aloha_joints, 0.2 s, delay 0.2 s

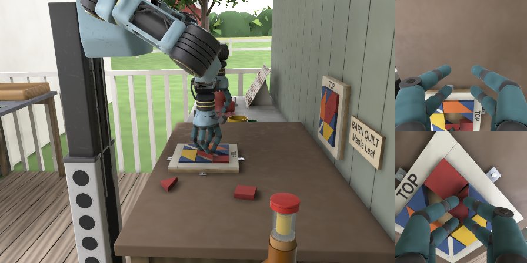R joints 62 24 -109 107 -126 71 49, 305 -38 60, 0 0 -100, -71 -70 0, 6, tips 20 -11 130, 19 11 130, -19 11 130, -19 -11 130. L joints 63 67 -96 125 -118 72 61, 340 238 131, 0 0 -100, 100 -4 0, 29, tips 18 23 131, 19 -23 131, -19 -23 131, -19 23 131. Torso joints 896. Base. Camera 365 -1114 446, -8 95 -29, 100 7 -3
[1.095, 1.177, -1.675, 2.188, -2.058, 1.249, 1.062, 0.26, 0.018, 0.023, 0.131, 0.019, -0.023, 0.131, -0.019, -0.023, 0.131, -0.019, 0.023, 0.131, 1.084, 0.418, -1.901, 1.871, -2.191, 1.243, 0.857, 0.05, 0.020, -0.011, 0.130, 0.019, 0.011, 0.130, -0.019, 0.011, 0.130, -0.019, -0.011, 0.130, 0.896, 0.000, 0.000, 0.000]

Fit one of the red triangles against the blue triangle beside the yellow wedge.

[1.095, 1.177, -1.675, 2.188, -2.058, 1.249, 1.062, 0.26, 0.018, 0.023, 0.131, 0.019, -0.023, 0.131, -0.019, -0.023, 0.131, -0.019, 0.024, 0.131, 1.067, 0.410, -1.910, 1.840, -2.204, 1.224, 0.850, 0.00, 0.019, -0.003, 0.127, 0.019, -0.001, 0.125, -0.019, -0.001, 0.125, -0.019, 0.001, 0.124, 0.896, 0.000, 0.000, 0.000]
